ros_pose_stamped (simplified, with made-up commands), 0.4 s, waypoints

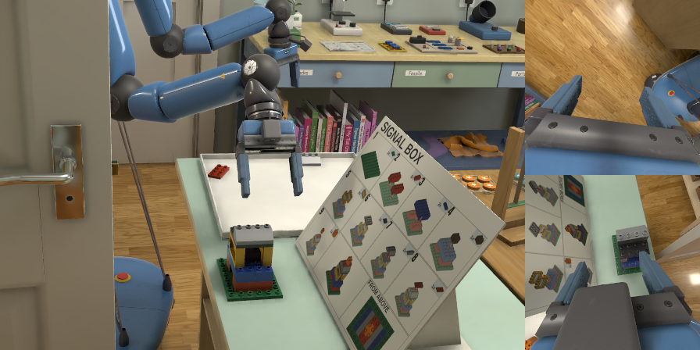R 495 -512 150, 16 -65 -74, -97 -24 0, 84. L 521 342 81, 14 0 -99, -68 -73 -10, 94. Base. Camera 470 -1627 673, 0 91 -41, 100 3 7
right_pose: {position: {x: 0.4948, y: -0.5124, z: 0.1499}, orientation: {x: 0.734, y: -0.577, z: 0.282, w: 0.220}}
right_gripper: {position: 0.0841}
left_pose: {position: {x: 0.5214, y: 0.3418, z: 0.0807}, orientation: {x: -0.926, y: 0.370, z: -0.066, w: 0.028}}
left_gripper: {position: 0.0940}
base: {forward: 0.0000, left: 0.0000, turn_left: 0.000}

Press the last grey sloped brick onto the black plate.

right_pose: {position: {x: 0.5314, y: -0.3648, z: 0.1433}, orientation: {x: 0.744, y: -0.585, z: 0.255, w: 0.199}}
right_gripper: {position: 0.0825}
left_pose: {position: {x: 0.5214, y: 0.3418, z: 0.0805}, orientation: {x: -0.926, y: 0.370, z: -0.066, w: 0.028}}
